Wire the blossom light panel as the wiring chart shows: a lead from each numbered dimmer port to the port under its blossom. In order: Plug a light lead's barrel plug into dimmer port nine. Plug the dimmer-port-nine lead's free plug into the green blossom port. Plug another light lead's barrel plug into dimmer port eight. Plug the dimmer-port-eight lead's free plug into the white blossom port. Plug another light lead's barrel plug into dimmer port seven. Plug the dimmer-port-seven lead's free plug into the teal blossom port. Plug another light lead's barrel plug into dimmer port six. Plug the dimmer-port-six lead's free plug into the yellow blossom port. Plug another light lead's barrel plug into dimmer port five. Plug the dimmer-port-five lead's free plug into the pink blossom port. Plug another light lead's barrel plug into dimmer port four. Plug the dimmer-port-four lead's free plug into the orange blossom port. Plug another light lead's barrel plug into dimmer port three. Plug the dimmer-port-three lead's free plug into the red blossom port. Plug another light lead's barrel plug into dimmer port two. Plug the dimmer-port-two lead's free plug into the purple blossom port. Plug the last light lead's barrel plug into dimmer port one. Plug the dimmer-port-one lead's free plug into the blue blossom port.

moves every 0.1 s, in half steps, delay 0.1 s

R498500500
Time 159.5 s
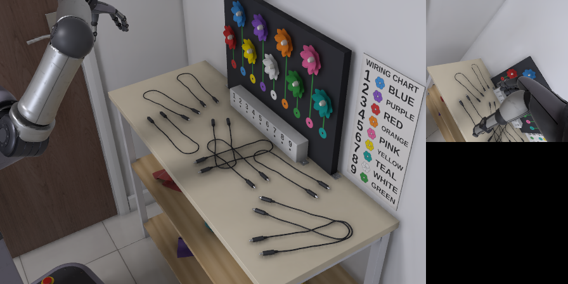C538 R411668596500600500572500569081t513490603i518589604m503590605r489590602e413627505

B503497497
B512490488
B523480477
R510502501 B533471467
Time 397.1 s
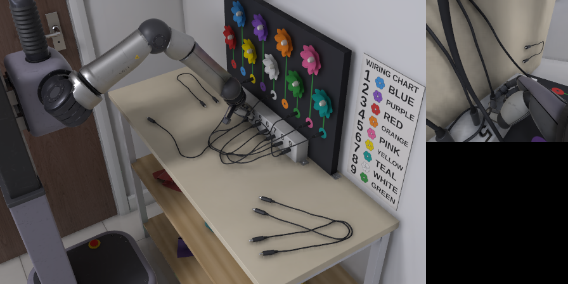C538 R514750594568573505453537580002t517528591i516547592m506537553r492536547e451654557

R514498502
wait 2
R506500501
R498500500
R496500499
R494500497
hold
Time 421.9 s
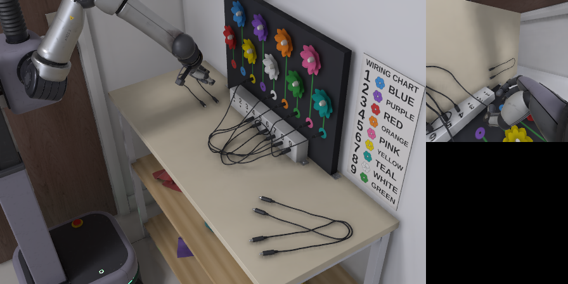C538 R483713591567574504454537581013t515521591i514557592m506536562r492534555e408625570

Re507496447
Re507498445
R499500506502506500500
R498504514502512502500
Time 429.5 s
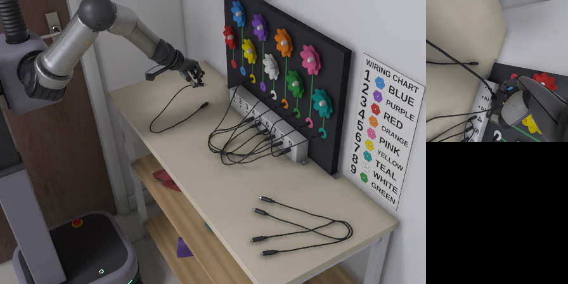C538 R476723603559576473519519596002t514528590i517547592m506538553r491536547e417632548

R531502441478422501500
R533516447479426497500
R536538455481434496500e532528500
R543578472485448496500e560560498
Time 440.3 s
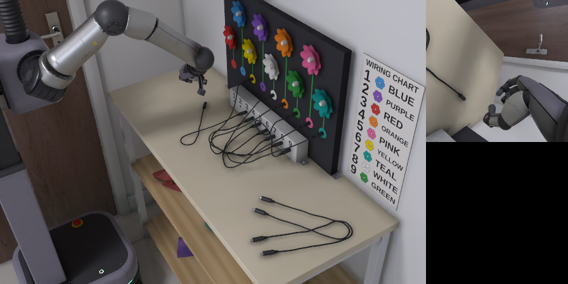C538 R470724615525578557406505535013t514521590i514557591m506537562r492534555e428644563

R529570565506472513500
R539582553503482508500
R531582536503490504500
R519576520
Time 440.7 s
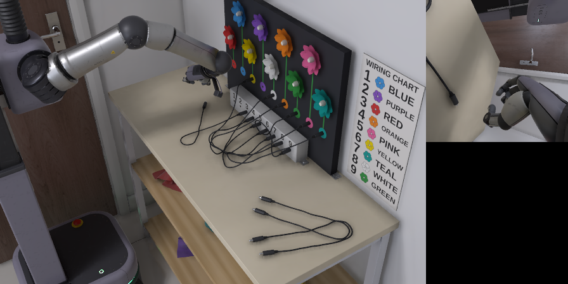C538 R474735625508578562402495518013t514521590i514557591m506537562r492534555e436665574

R505564509
R500548502
R498532500
hold
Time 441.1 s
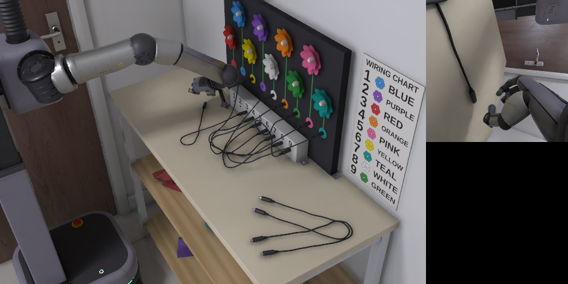C538 R476746627507578563402495517013t514521590i514557591m506537562r492534555e438674576

hold
hold
hold
hold
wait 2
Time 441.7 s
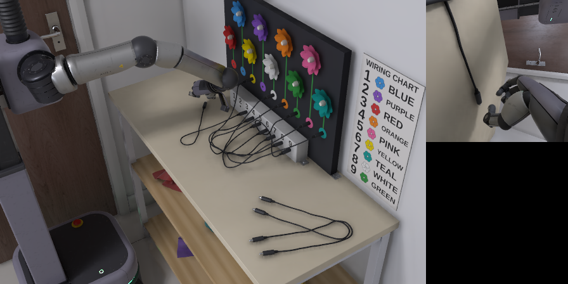C538 R476748627507578563402495517013t514521590i514557591m506537562r492534555e438674576

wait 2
R496514501
R496530501
R496540501
R496538503
R496532503
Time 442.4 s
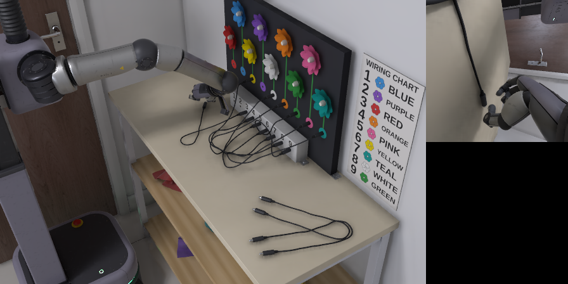C538 R475753627507578563402495517013t514521590i514557591m506537562r492534555e438679577

R496524501
R498518500
R498512500
hold
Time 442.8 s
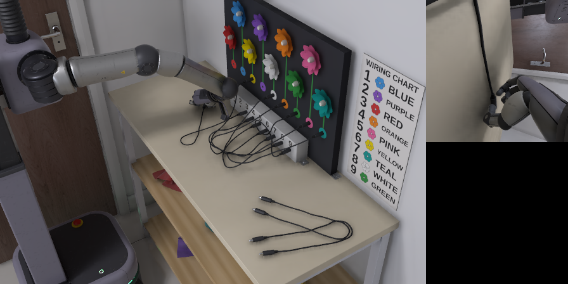C538 R475757627507578563402495517013t514521590i514557591m506537562r492534555e438683577

hold
hold
R496502503500500502500t501504500i500495500
Rt501504501
Ri501495500
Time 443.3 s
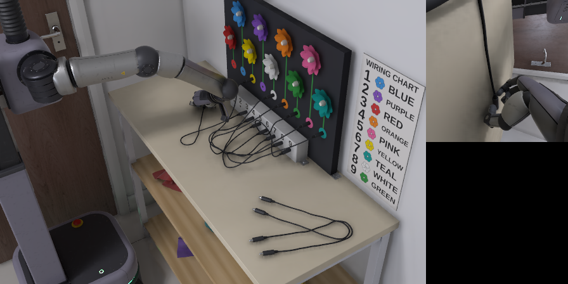C538 R475758627507577563402495517010t513523590i514555592m506537562r492534555e438683577

R498502500t501503501i500495500
R498502500i500495500
Ri501495500
Rt501502500i500495500
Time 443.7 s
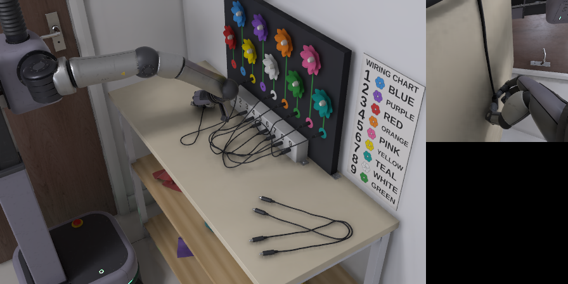C538 R475758627507577563402494517004t513526590i515550592m506537562r492534555e438683577

Rt501503500i500495500
Rt501501499i500498499
Rt502505497i501495496m500500498r500500498
Rt502509495i502491494m500500497
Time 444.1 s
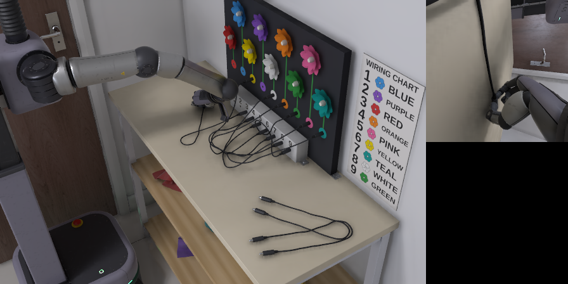C538 R475758627507577563402494517003t513527590i515548592m506537562r492534555e438683577

Rr500500497
Rt502510496i502490495m500500497
Rr500500498
Rm500500497r500500498
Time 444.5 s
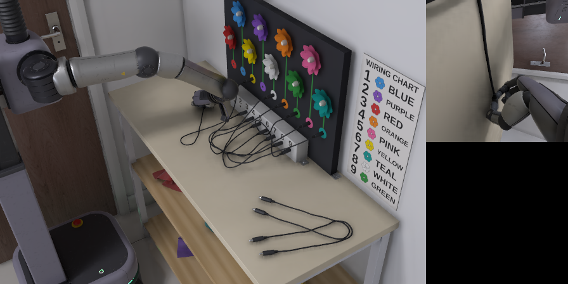C538 R475758627507577563402494517002t514527590i516548591m506537559r492534552e438683577

Rr500500498
R498498500
R498492500m500500497r500501498
R498476500
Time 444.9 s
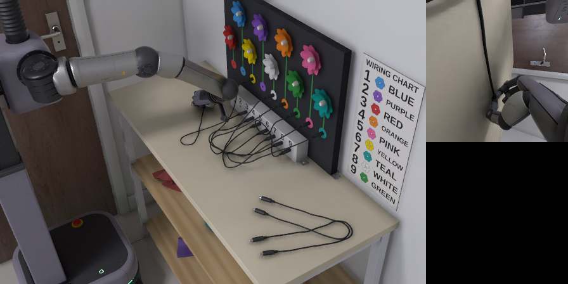C538 R475757627507577563402494517002t514527590i516547591m506537556r492534550e438683577

R498452500t501508496i501492495r500501498
R494428497t501505498i500495498m500501498r500501498e496432484
R485406492500502498500t501504498i500496498e493404477
R471386482500504498500r500501499e479374464
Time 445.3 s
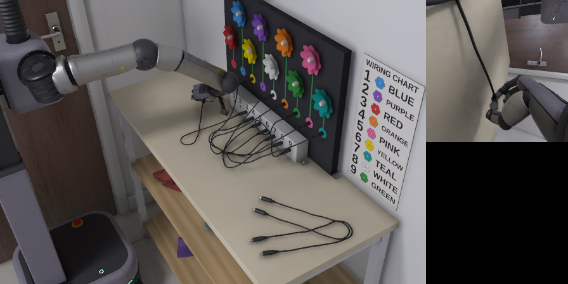C538 R475747627507577563402495518003t514527590i515547592m506538553r491536547e438672575

R456370470499508496500e464352454
R452376458497516492500t501505498i501495497
R465402452496530484500t501506497i501494496
R489438447491546479500t501508497i502493496
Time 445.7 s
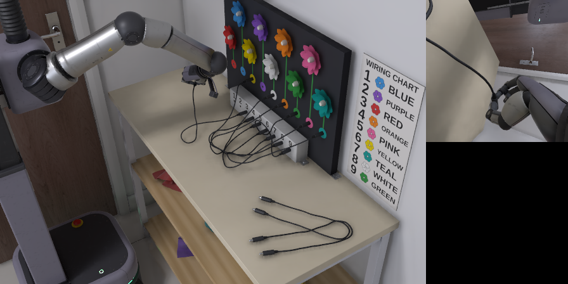C538 R468727620517577561404500527003t514527590i515547591m506538552r491536547e430647567

R511470444486560474500t501509496i502492495
R523490444482568472500t501510496i502491495
R529498446478572471500i501490494
R534506451476570473500t502510495i500489494e458458489
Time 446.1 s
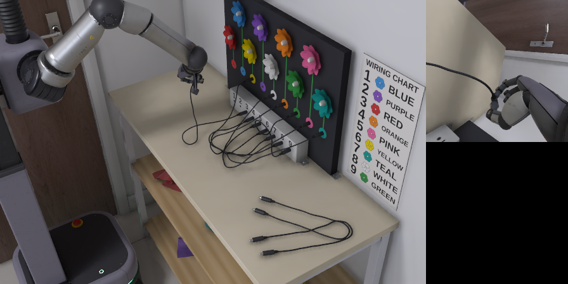C538 R473723610550576541422518560002t514528590i518547591m506538552r491536547e420634561

R543516460475564477500
R558532480480552483500
R575548504484538488500
R580548526491522493500
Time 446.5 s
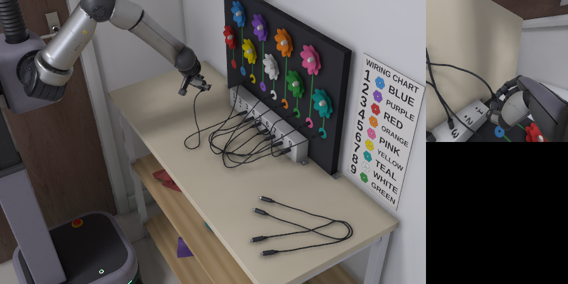C538 R483728604567573511449535579002t514527590i516547592m506538552r491536547e419633564

R577538536496512497500
R563522536498504498500
R546510530
R527504521
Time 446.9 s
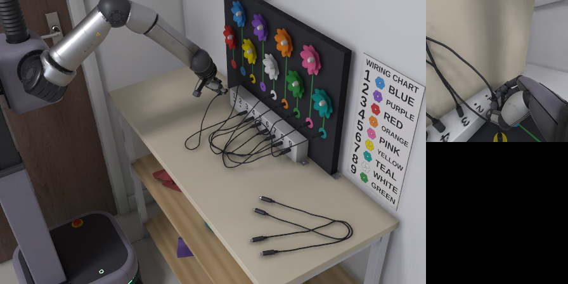C538 R495733610569573506454537580003t514527590i516547592m506538552r491536547e425642574

R512500513t501508497i502492496
Rt501505498i501495497
hold
R498498500
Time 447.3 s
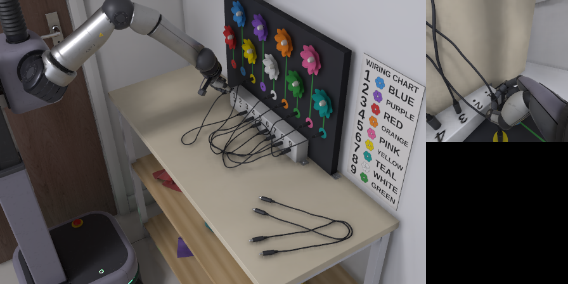C538 R497734611569572506453537580003t514527590i516547592m506538552r491536547e426644575

hold
hold
R496496515
R496492529498502500500
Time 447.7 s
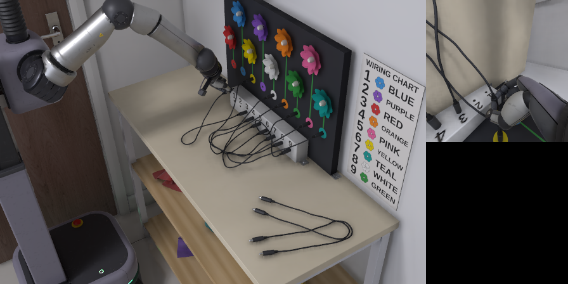C538 R497734611569572506454537580003t514527590i516547592m506538552r491536547e426644575

R492488547498502502500
R492484562497502504500
R490482578497502504500e482512559
R492480588497504506500e478518565
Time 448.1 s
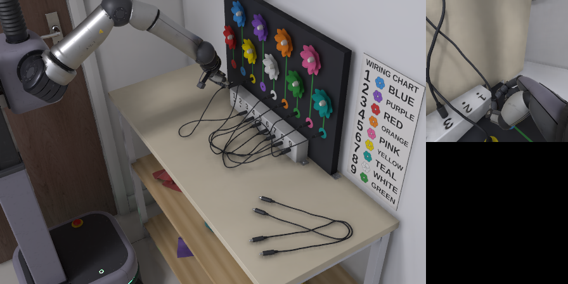C538 R496732621567574504454538580003t514527590i516547592m506538552r491536547e423645584

R490482592497504506500e478522565
R491482586
R491484572497502504500
R495486555
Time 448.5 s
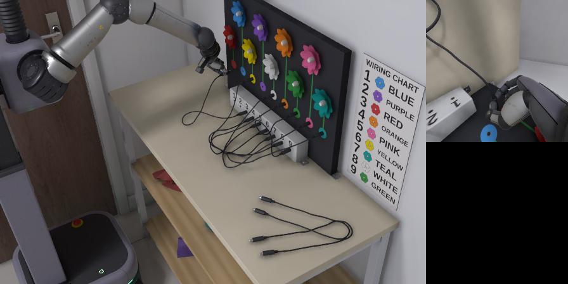C538 R495729636565576501454538581003t514527590i516547592m506538552r491536547e419649594

R501490536
R507494523
R508498513
R509498507
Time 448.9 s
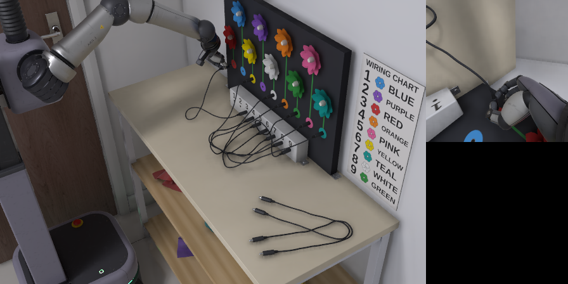C538 R496728641564577501454538580003t514527590i516547592m506538552r491536547e419652598

R507498505
R507498505
R507498505
R504498503
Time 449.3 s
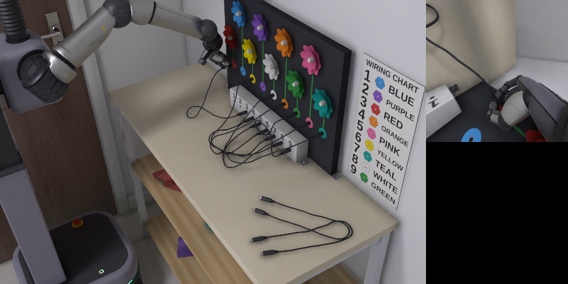C538 R497728642564577501454538580003t514527590i516547592m506538552r491536547e420654598

R502498502
R502496502
R500496502t500505498i501494497
hold
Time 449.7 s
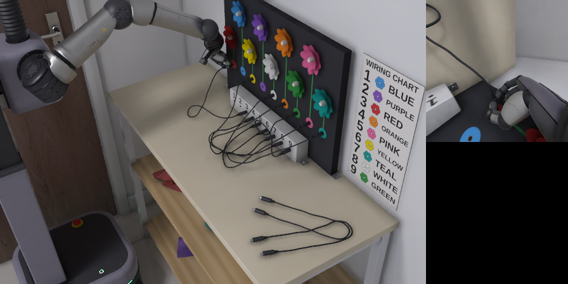C538 R498728642564577501454538580003t515527590i516547592m506538552r491536547e420655598

hold
Rt499507497i501493496
Rt500511495i502489493m500500501r500500501
Rt501516491i503484489
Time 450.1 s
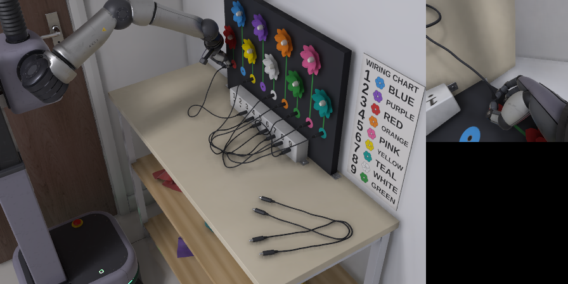C538 R498728642564577501454538580003t514527590i516547592m506538553r491536547e420654598

R500496502t502519490i504482487
R503496504t501515492i502486490m500500499r500500499
R504496503t502515492
R508496503t502517490i503484488
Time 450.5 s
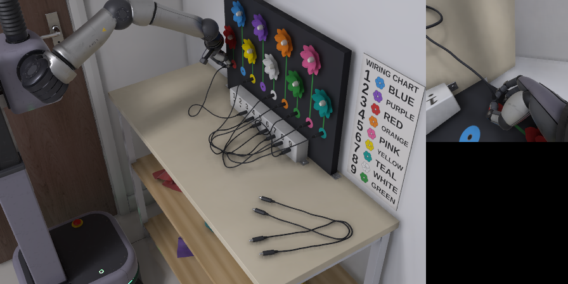C538 R498728642564577501454538580002t514527590i516547592m506538552r491536547e420655598

R510496501t502519489i503482486
R512498502t503520489i504482486
R514500502
R515500506
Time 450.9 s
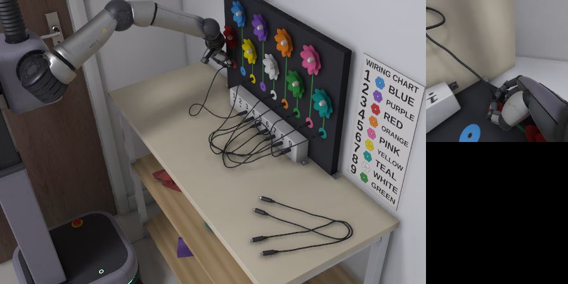C538 R499728642564577501454538580002t513527590i516547592m506538552r491536547e421656598

R515500508
R515498508
R515496510
R517494508
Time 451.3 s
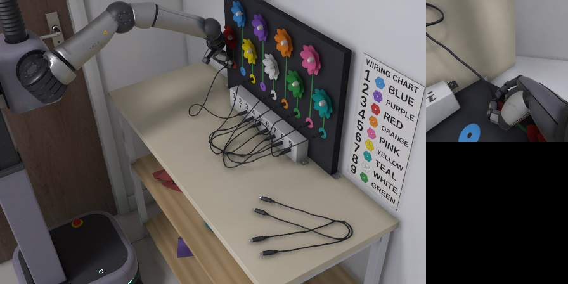C538 R500728643564577501454537580002t515528590i516547592m506538552r491536547e422658598

R517494506
hold
R514494500
hold
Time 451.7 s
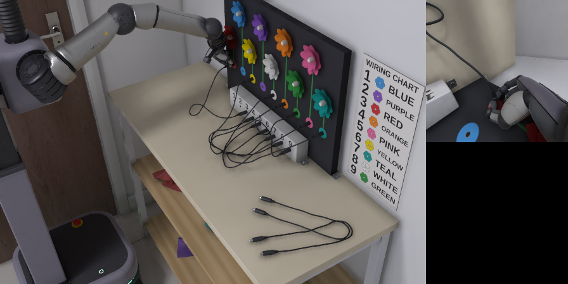C538 R501728643564577501453538580002t516528590i515548592m506538552r491536547e422659599

R512496500
hold
R512496502
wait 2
R504496501
R498496502
R494496501
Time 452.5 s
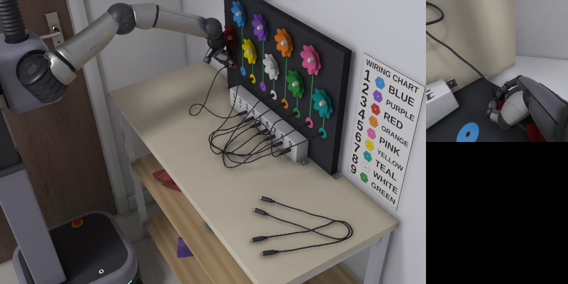C538 R500728643564577501454538580002t516528590i515548592m506538552r491536547e422658599

R494496499
R494496499
Rt501517489i504482487
Rt501515492i503485490
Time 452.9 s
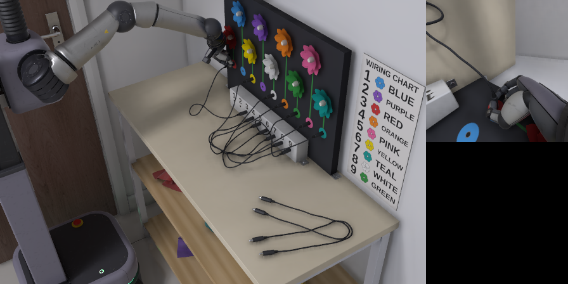C538 R500728643564577501454538580002t515528591i515548592m506538552r491536547e421657599

Rt501513493i503486491
Rt501515492i503485490
Rt501514492
Rt501515491
Rt502516490i504483488
Rt502518488i504482486
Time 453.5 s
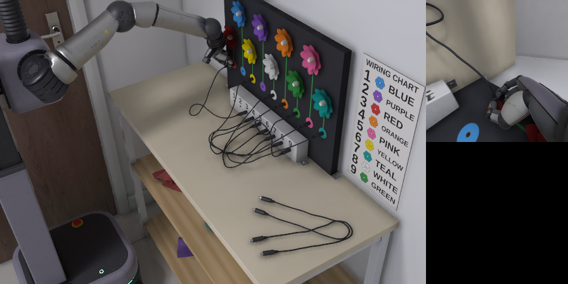C538 R500728643564577501454538580002t515528591i515548593m506538552r491536547e421657599

Rt501515492i503485490
Rt500505498i501494497
Rt500499500i500501500
Rt500497500i500502500
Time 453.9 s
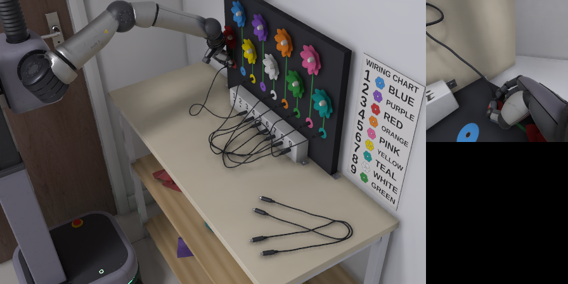C538 R500728643564577501454538580002t515528591i515548593m506538552r491536547e421657599

Rt500496500i500504500
Rt500495501i500504500
Rt499494500i499508499m500499504r500499504
Rt499497500m500498506r500497505
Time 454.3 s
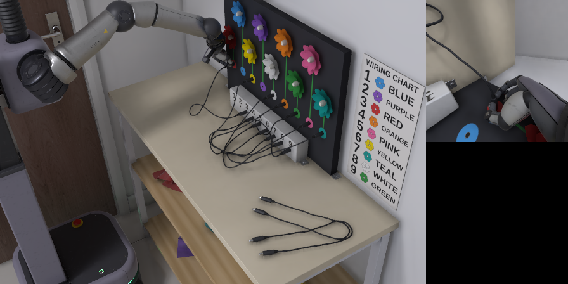C538 R500728643564577501454538580009t515523591i515552593m506538552r491536547e421657599

Ri499504499m500498506r500498506
Rm499500505r500499505
Rm499501504
Rm500501503r500500502
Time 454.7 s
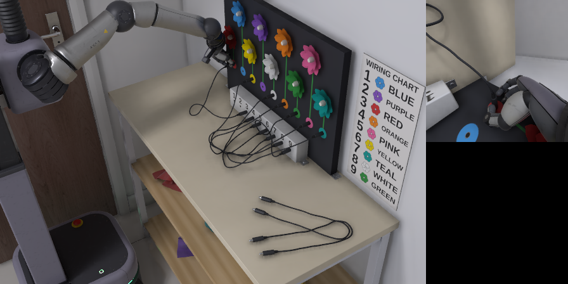C538 R500728643564577501454538580013t514521591i514558592m505536560r492534554e421657599

hold
R496494503m500500501r500500501
R492488503
R482478500
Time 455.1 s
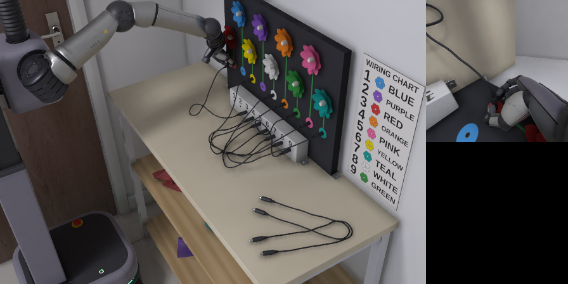C538 R500727644564577501454538580013t514521591i514558592m505536562r492534555e421657599

R469470496
R450466487
R432466475e454424486
R413466455e442408471
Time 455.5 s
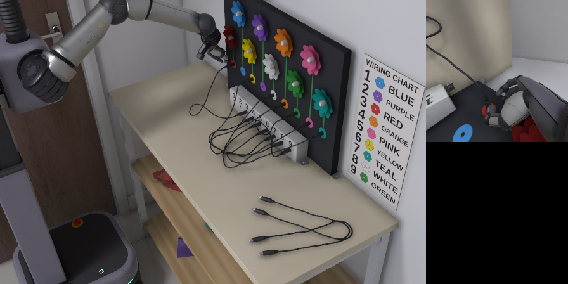C538 R493722642564576501454538581013t514521591i514558592m505536562r492534556e415647598

R401464441e434402458
R398464435e431408455
R403468436e433420452
R416474445e442438455
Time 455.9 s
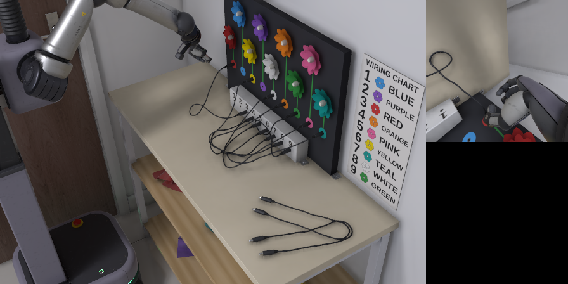C538 R476716631565576501454538581013t514521591i514558592m505536562r492534556e404631591

R429478453e451452462
R447482465e462468471
R462488475e471478480
R478494487e485490490
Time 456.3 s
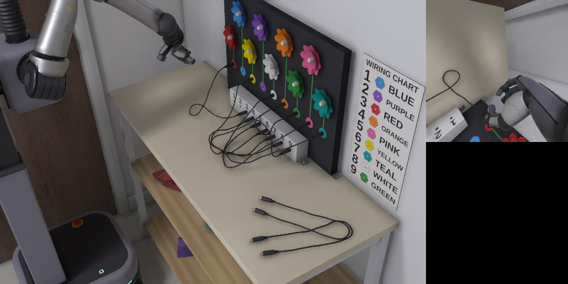C538 R466713624565576501454538581013t514521591i514558592m505536562r492534556e396624584

Re494496497
hold
hold
B500499500
B500494500
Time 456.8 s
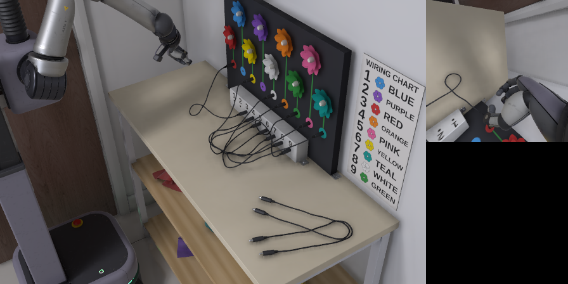C538 R465713623564577501454538580013t514521591i514558592m505536562r492534556e395623584

B500485500
B500474500
B500463500
B500454500
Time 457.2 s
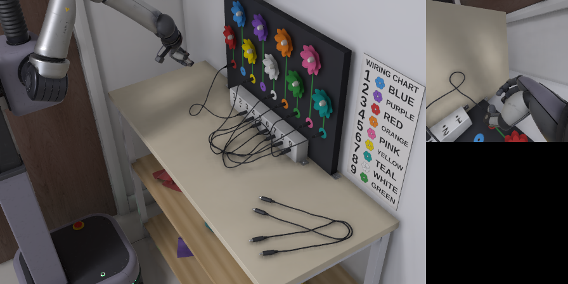C538 R468713617564577500454538580013t514521591i514558592m505536562r492534556e400623575

B500446499
B500440499
B500435500
B500432500
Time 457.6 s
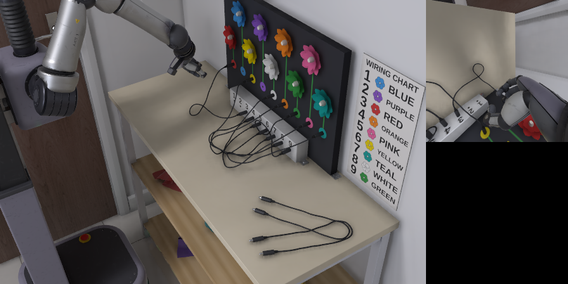C538 R480713596564577501454538581013t514521591i514558592m505536562r492534556e413623554

B500431499
B500432499
B501435500
B501440500
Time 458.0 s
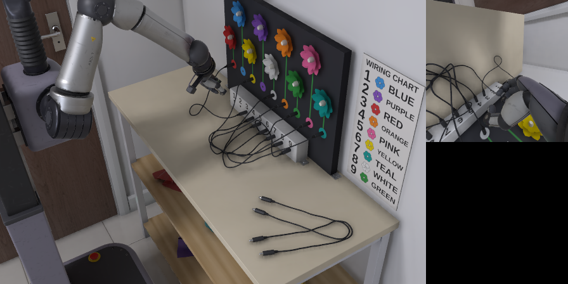C538 R495713570564577501454537581013t514521591i514558592m505536562r492534556e427623528

B500446499
B500454499
B500463500
B500473500
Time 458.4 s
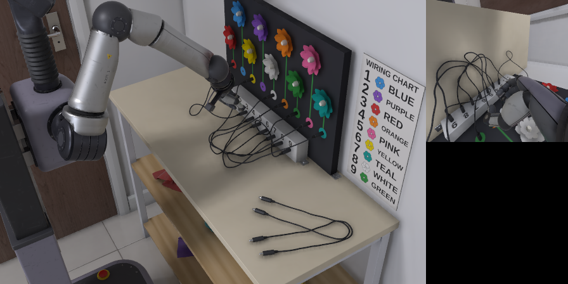C538 R506713551564577501454537581013t514521591i514558592m505536562r492534556e437623511

B500484500
hold
hold
hold
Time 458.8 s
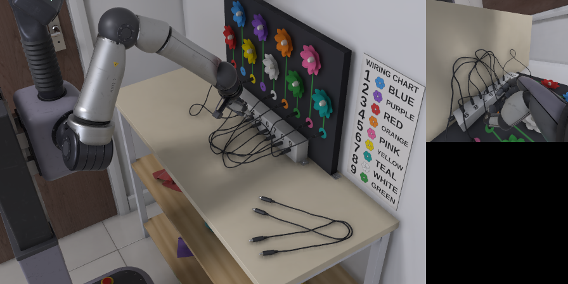C538 R509713546564577501454537581013t514521591i514558592m505536562r492534556e439623507

hold
hold
hold
hold
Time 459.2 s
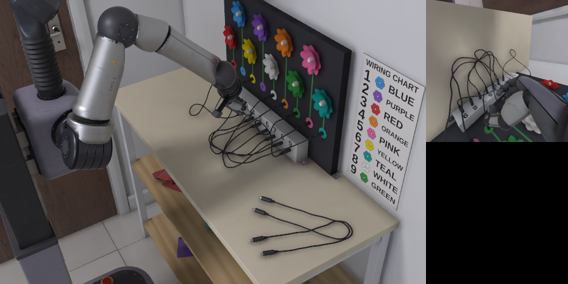C538 R509713546564577501454538581013t514521591i514558592m505536562r492534556e439623507

R499500494500494502500
R500502486501488504500
R503506473501478506500
R503510463499470508500
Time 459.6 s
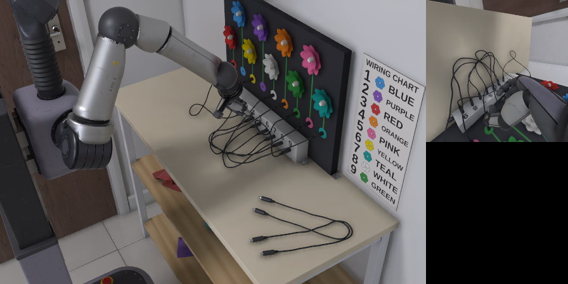C538 R509713545563578503450537579013t514521591i514558592m505536562r492534556e441623505

R504512453498460512500
R504516443498450514500
R507518432496442517500
R508520424494436519500
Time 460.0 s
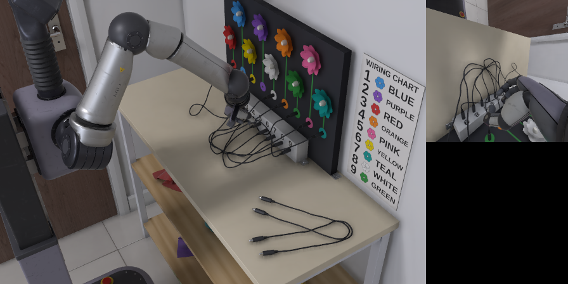C538 R510716537555582518430533563013t514521591i514558592m505536562r492534556e450626498

R509522420490432519500
R509522418488430518500e553544507
R509522418486430516500e545548534
R508520422484430514500e537554554
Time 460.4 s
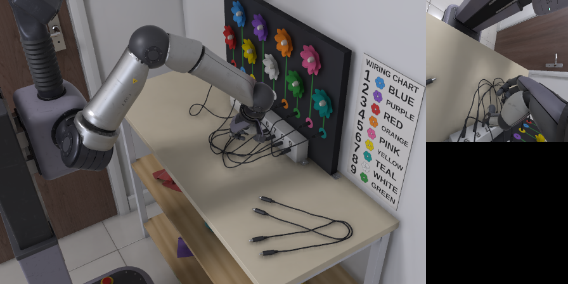C538 R511720523535588532408526528013t514521591i514558592m505536562r492534556e460633498

R506520425482430513500e534558560
R508522422481430511500e530562559
R508522420485428510500e529562553
R509520420493426511500e528564543
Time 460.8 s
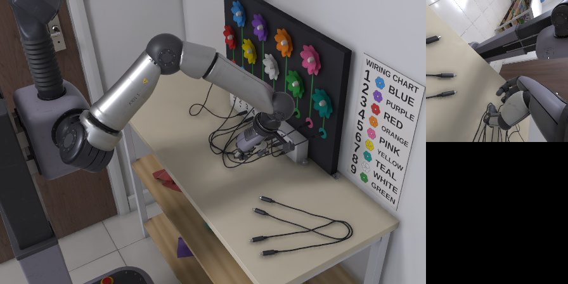C538 R512724509514593533403520484013t514521591i514558592m505536562r492534556e465643507

R509520420502426514500e530564528
R509520420506424517500e533568518
R511520420509424521500e534572512
R511520420509424523500e532576510
